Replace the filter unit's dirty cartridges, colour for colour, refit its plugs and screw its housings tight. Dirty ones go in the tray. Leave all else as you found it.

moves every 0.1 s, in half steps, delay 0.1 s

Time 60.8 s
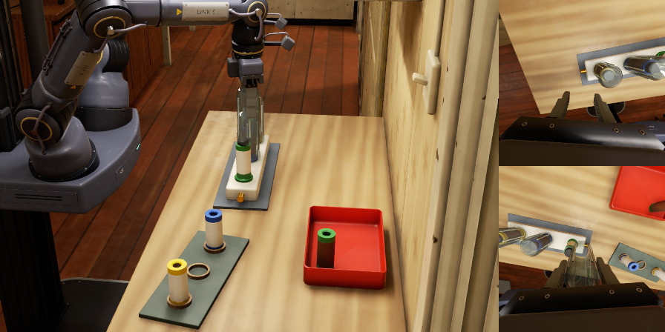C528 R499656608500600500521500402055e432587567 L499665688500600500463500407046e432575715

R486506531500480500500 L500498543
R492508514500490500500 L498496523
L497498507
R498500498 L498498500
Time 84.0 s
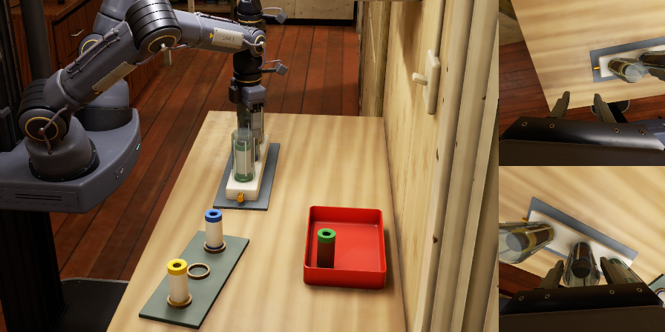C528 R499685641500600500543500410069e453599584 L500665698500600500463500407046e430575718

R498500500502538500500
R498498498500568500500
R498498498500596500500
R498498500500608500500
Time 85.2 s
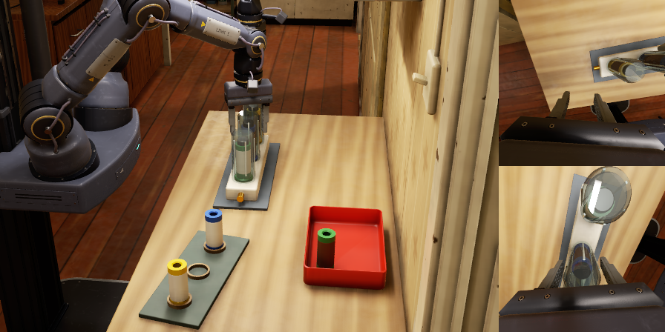C528 R499685641500600500401500488069e446590595 L500665698500600500463500407046e430575718

R498498498500612500500
R498500498498610500500
R498498500498610500500
R498498500500612500500
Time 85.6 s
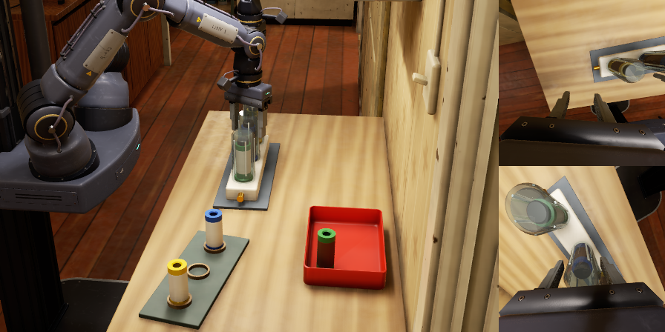C528 R499685641500600500423500564069e443588602 L500665698500600500463500407046e430575718

R498498498500612500500
R498500498500612500500
R498500500500612500500
R498498498500612500500
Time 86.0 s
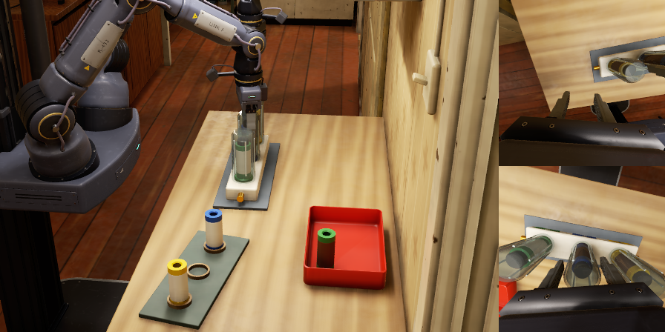C528 R499685641500600500495500600069e440586609 L500665698500600500463500407046e430575718

R498498498500610500500
R498498498500608500500
R498500498500612500500
R498500500500612500500
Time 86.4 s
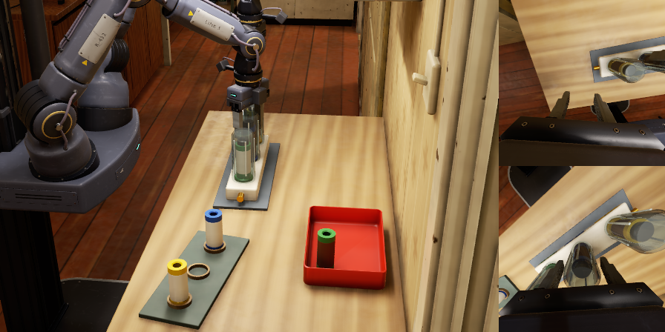C528 R499685641499600500569500573069e437585616 L500665698500600500463500407046e430575718

R498498500498612500500
R498498498498612500500
R498498498500608498500
R498500498500612498500
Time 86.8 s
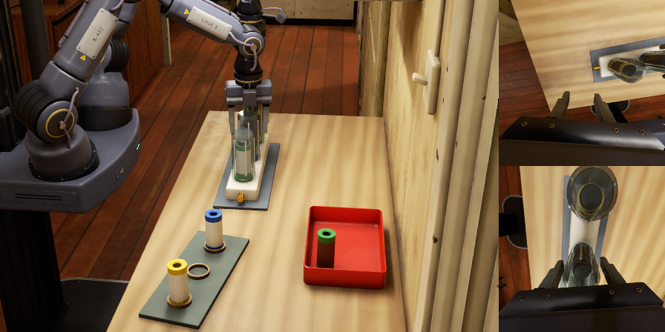C528 R499685641499600500600501499069e434586624 L500665698500600500463500407046e430575718

R498500498500610500500
R498498498500610500500
R500498498500606500460e488516545
R498498498500582500460
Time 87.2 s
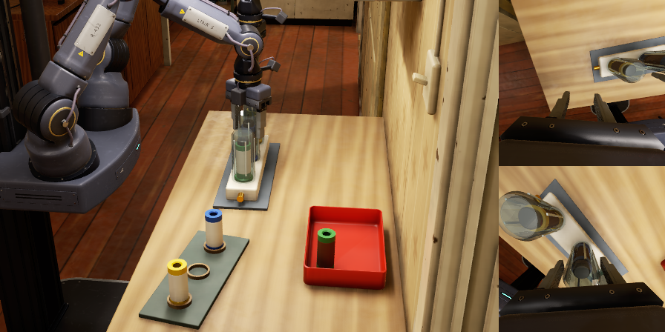C528 R499685641500600500567500426069e431587632 L500665698500600500463500407046e430575718

R498498498500552500460
R498500498500524500500
hold
R498498498500500500460
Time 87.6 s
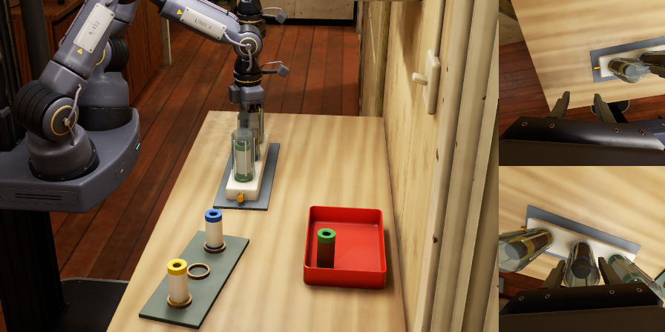C528 R499685641500600500530500405055e429589638 L500665698500600500463500407046e430575718

R500498498500500500490
R500498498500500500490
R500498498500498498490
R500498498500484500500
R500496498500464500500
R500496498500432500500
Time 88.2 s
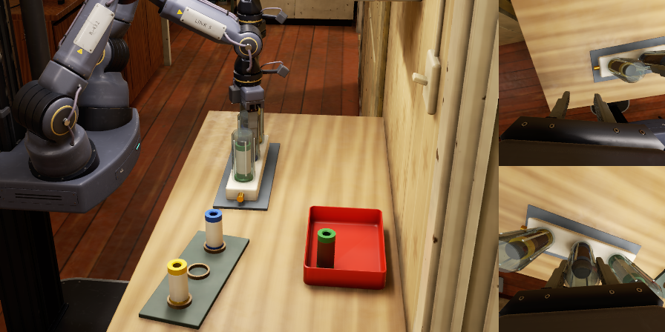C528 R499685641500600500534500406054e430589637 L500665698500600500463500407046e430575718

R500496498500404500500
R499496496500392500500
R500496498500386500500
R500496498500386500500
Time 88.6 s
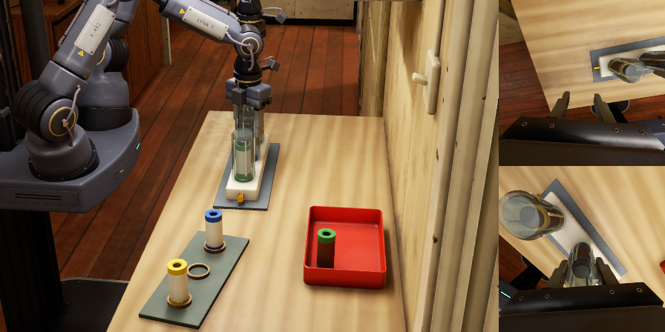C528 R499685641500600500582500443054e432587631 L500665698500600500463500407046e430575718

R500496498502388500500
R500496498502390500500
R500496498502386500500
R500498498502386500500
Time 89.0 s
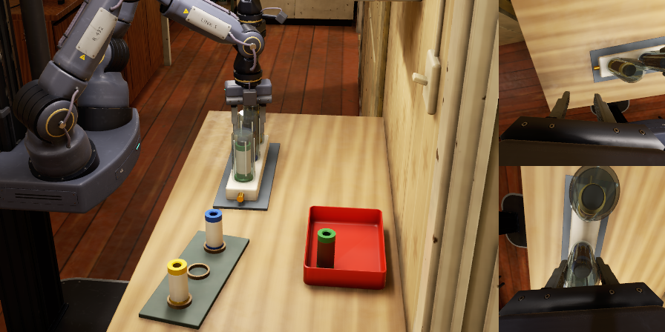C528 R499685641500600500598500521054e434585622 L500665698500600500463500407046e430575718

R500498498502388500500
R500498498502388500500
R500498498500388500500
R500498498500386502500
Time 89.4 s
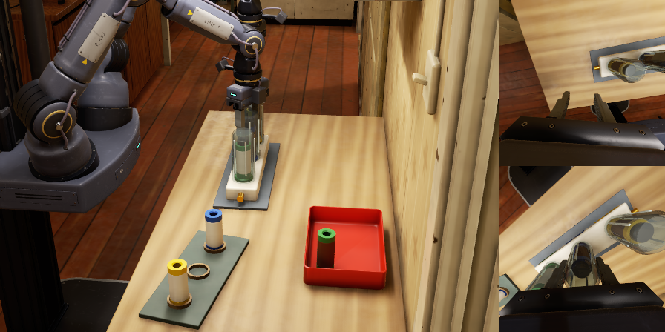C528 R499685641500600499552500585054e437585614 L500665698500600500463500407046e430575718

R498498498500388502500
R498498498500388502500
R498498498500388502500
R497498496500390502500
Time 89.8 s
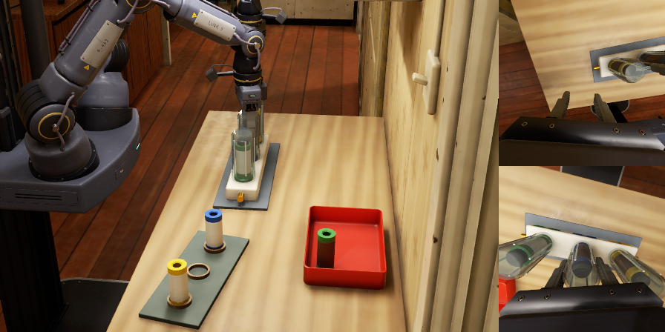C528 R499685641501600500472500596054e440586607 L500665698500600500463500407046e430575718

R497498496500388502500
R497500496500386502500
R498500498500390502500
R498500498500388500500
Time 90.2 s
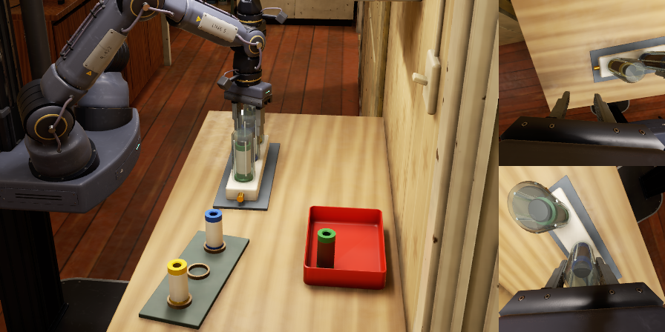C528 R499684641501600500411500545054e443588600 L500665698500600500463500407046e430575718

R499500496500390500500
R499500496500390500500
R499500496500388500500
R500500498500388500500
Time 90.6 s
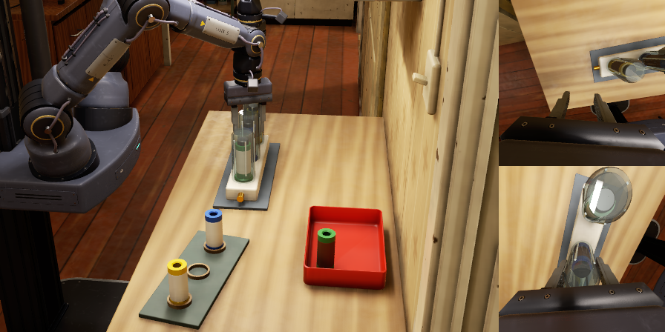C528 R499684641500600500406500466054e447591593 L500665698500600500463500407046e430575718

R500500498500390500500
R500500498500388500500
R499500496500388500500
R499500496500390500500
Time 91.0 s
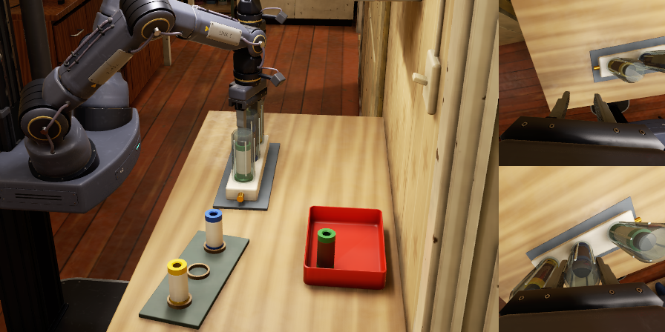C528 R499684641500600500461500408054e450595588 L500665698500600500463500407046e430575718

R499500496500392500500
R500496498500418500500
R498492498500448500500
R498492498500474498500
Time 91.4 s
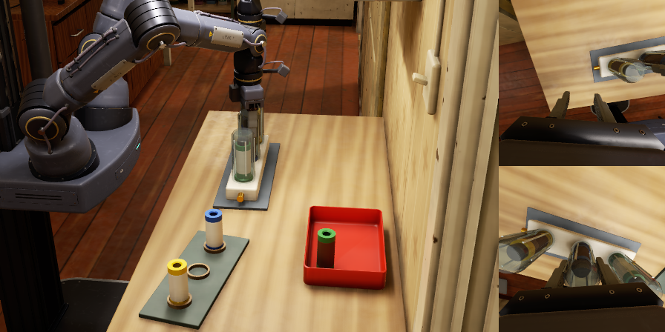C528 R499684641499600501533501405054e452599584 L500665698500600500463500407046e430575718

hold
hold
R498484500
R498468500
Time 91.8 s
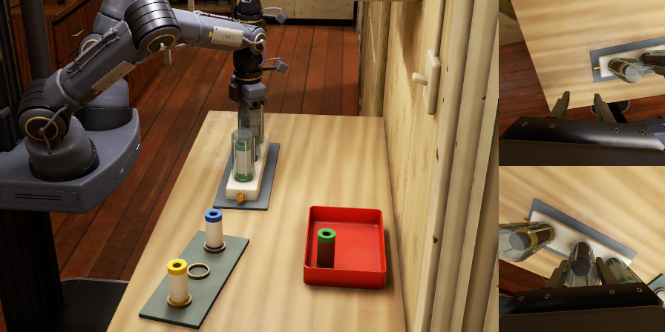C528 R499683641500600500543500410054e452599583 L500665698500600500463500407046e430575718

R498442500
R498422498
R498412498
R496416501 L497498496
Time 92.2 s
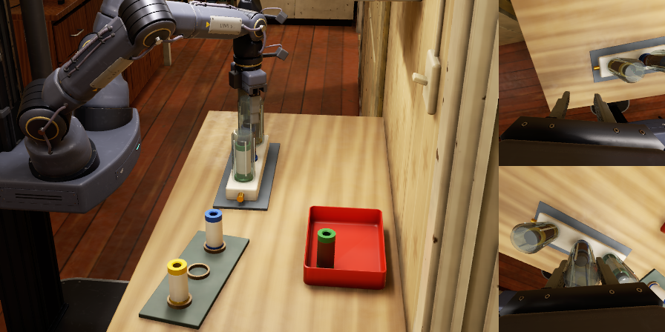C528 R499673641500600500543500410054e449595583 L500665698500600500463500407046e430575718

R496436499500502500500 L497500486
R489456494500504500500 L498500468
R468470482500510500500 L499502439
R444484472500514500500 L496502415
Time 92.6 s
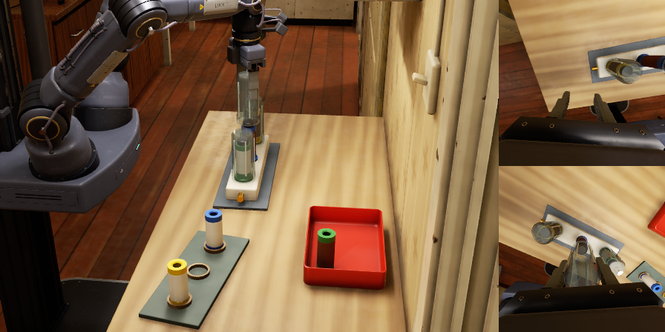C528 R498659641500600500542500409054e445591583 L500665695500600500463500407046e431575717

R423502458500516500500 L495504397
R411518448500518500500 L495504389
R415526437500518502500 L497504387
R423530427500518502500 L497506387
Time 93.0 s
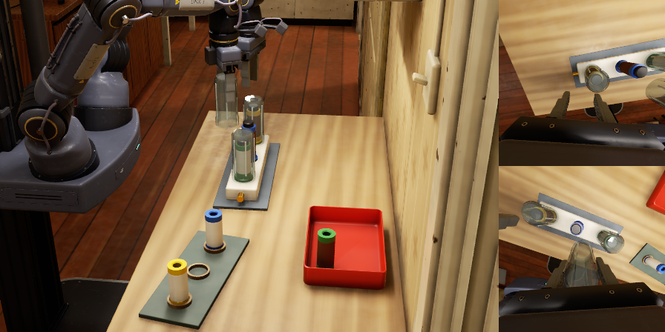C528 R483659633501600500531500405054e433584575 L499666674500600500463500407046e436576709

R437530414498518500500 L497510387
R452532407498520500500 L496516393
R466540407500520500500 L497520411
R475552413500518500500 L498520433
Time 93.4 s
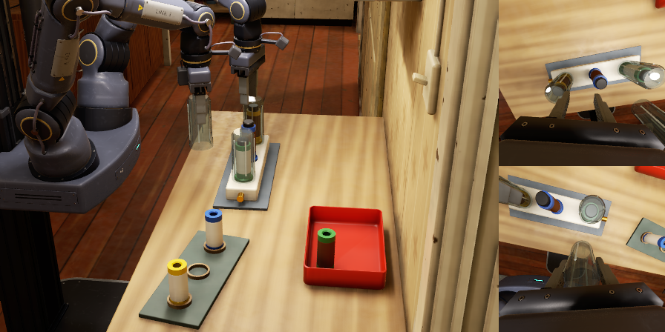C528 R470666615500600500517500402054e416578566 L499668650500600501463500407046e443579696

R483572430500520500500 L499518462
R486586450500520500500 L499512486
R493580475498516500500 L500506500
R496566489498512500500
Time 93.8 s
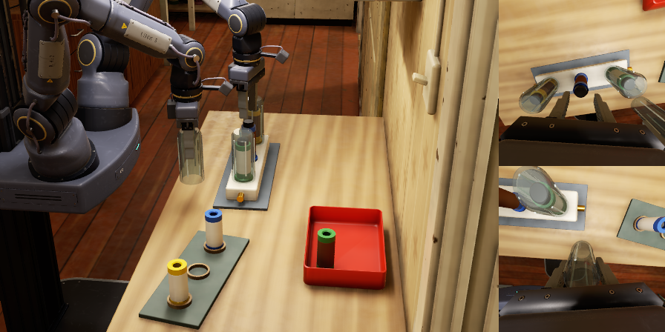C528 R466681600500600501503501400054e412579562 L499672640500600500463500407046e446581690

R498542498
R498520500500502500500
hold
hold
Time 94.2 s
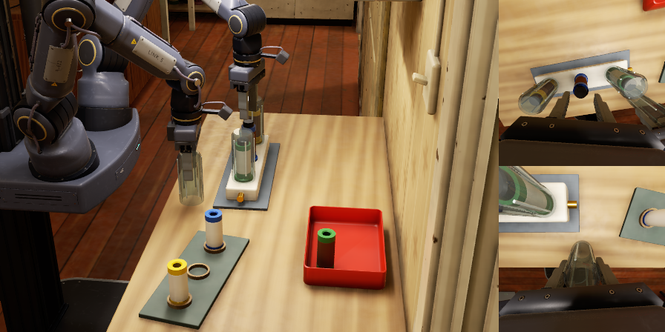C528 R466691598500600500497500400054e419582561 L499673641500600500463500407046e446581690

hold
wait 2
R498498502 L499498504
hold
R498498502
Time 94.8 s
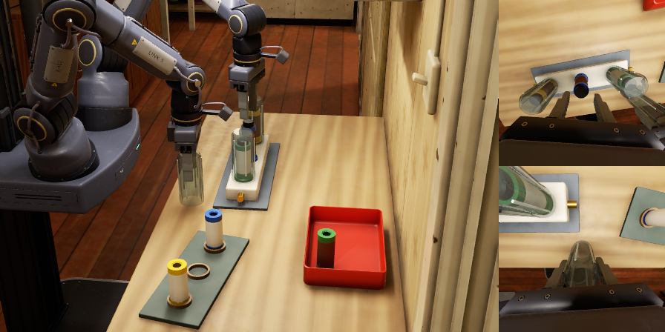C528 R466691598500600500497500400054e419582561 L499672641500600500463500407046e446581690

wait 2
R498506500 L498508500
R498516500 L498518500
R498522502 L498528500
R498522502 L498528500
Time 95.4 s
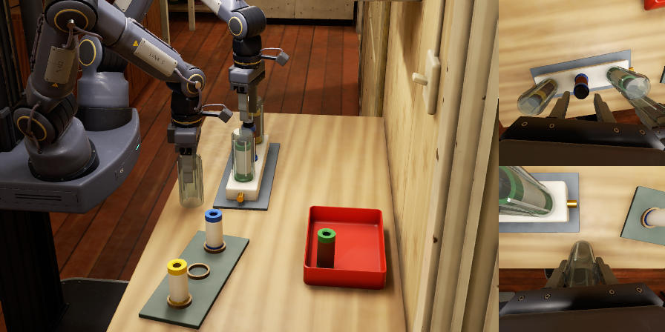C528 R466693598499600500497500400054e420583561 L499674641500600500463500407046e447582690

R498516500 L498522500
R498508500 L498512502
hold
hold
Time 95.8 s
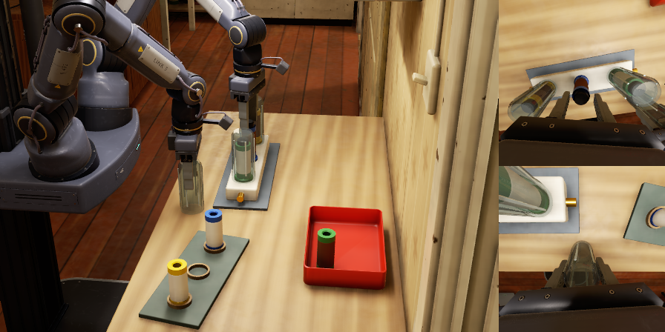C528 R466697598499600500497500400054e423584561 L499679641500600500463500407046e449583688

hold
R498500502500500498520 L498500500500500500460
L498500500500500500460
L498498500500500500460
hold
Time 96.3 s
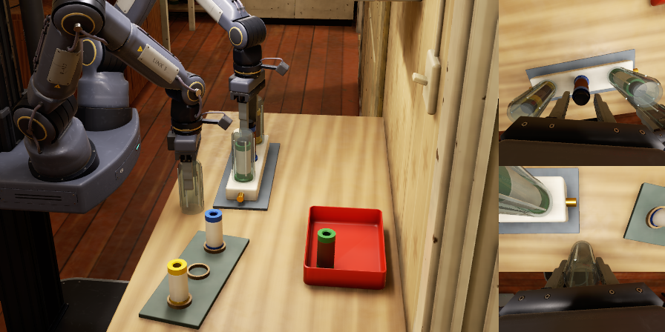C528 R465697598500600500497500400054e423584561 L499680641500600500463500407046e449583688

L498498500500500500468
hold
R498498500
hold
L498494500
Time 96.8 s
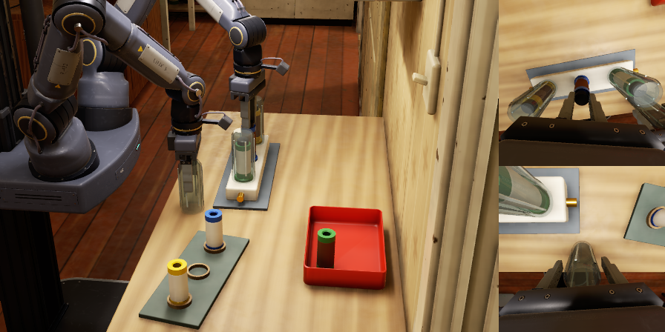C528 R466697598500600500497500400074e423584561 L499679641500600500463500407026e449583688

L498486500
L498476500
L498464500
L498466500
L498480502
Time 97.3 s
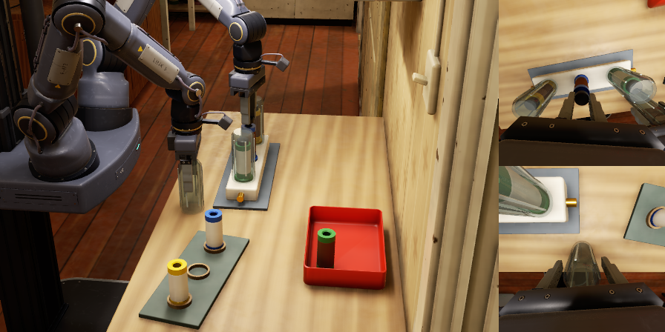C528 R465697598500600500497500400074e423584561 L499676641500600500463500407026e447582689

L498492502
hold
hold
hold
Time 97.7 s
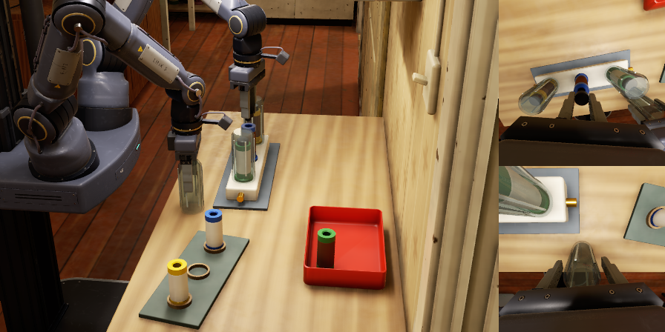C528 R466697598500600500497500400074e423584561 L499673641500600500463500407026e447581690

R498484500 L499488506
R498468500 L499474516
R498446500 L498462545
R500434502 L498462574
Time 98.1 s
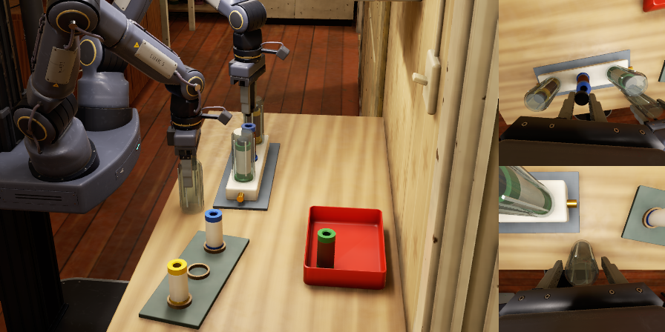C528 R465693598500600500497500400074e420583561 L499669643500600500463500407026e446581691

R503432507 L500468600
R509442515500502498482 L501480612
R527444536501502494500 L499492616
R546446561500502490500 L499496616
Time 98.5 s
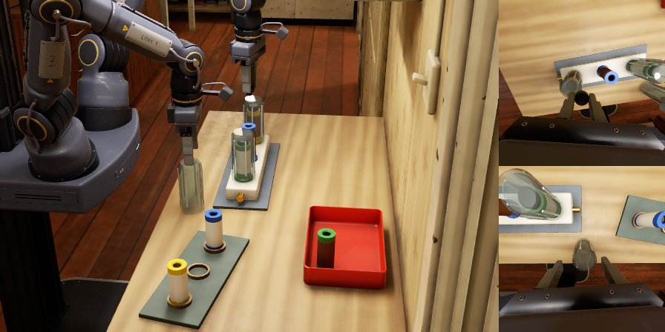C528 R467679600502600500496500400074e412579562 L499664664500600500463500407026e439577703

R560454580500500490500 L500500618
R565466587500500490500 L501502612
R568476589500502490500 L500502596
R568480591500502490500 L498500578
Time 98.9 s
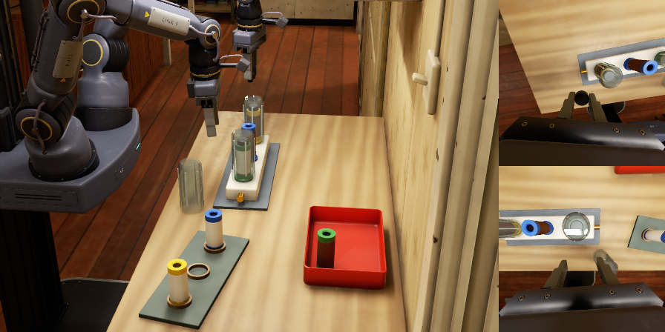C528 R481670617509600500496500400056e421580567 L500664688500600500463500407026e433575714

R568490591498502490500 L499500549
R567500587500502488500 L499500525
R556516573500502488500
R540526551500500490500
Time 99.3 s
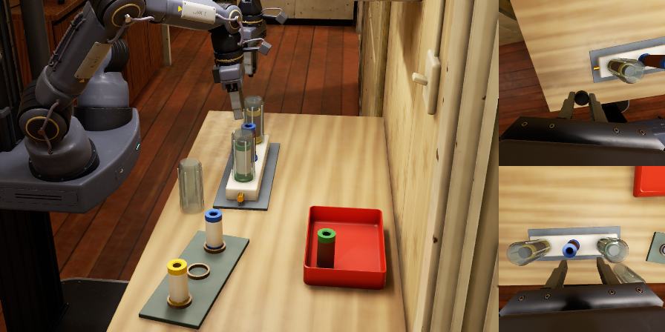C528 R495669636516599499494500400056e436585579 L500665698500600500463500407026e430575718

R521524527501500494500
R505516507
hold
R498502498
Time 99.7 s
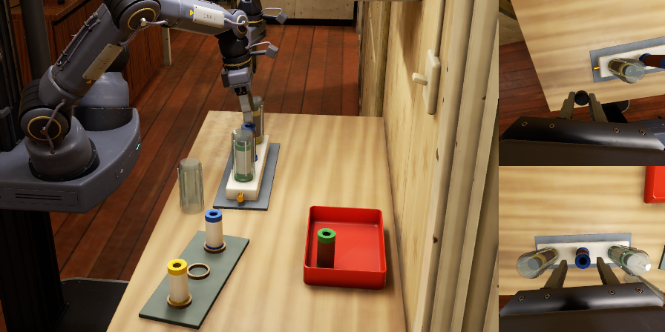C528 R500674641519598499494500400056e442588585 L500665698500600500463500407026e430575718

hold
L498498500
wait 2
R497498496 L498498498
L497498496
hold
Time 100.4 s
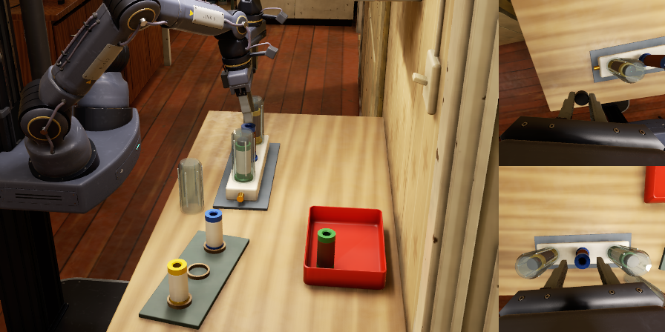C528 R500674641520598499494500400056e442588584 L500665698500600500463500407026e430575718

L498498498
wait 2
R498508498
R498518498
R498534498
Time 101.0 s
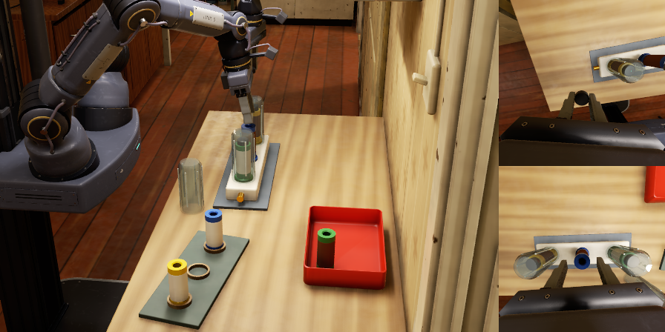C528 R499675641520598499494500400056e443588584 L500664697500600500463500407026e430575718

R498546500
R496548501
R496536501
R498522498
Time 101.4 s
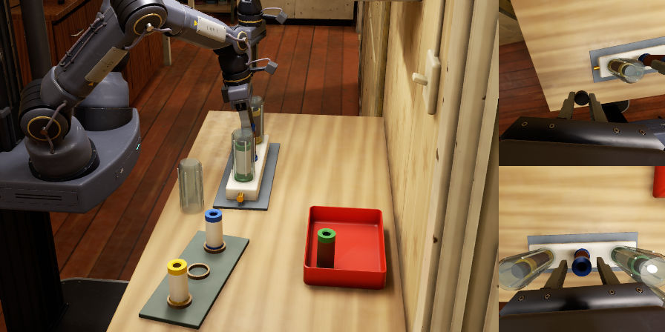C528 R499685641519598499494500400056e446591586 L500664697500600500463500407026e430575718

R500510498500500498460
R498504498500500498460
R496500501500500500460
R498498500500500500460
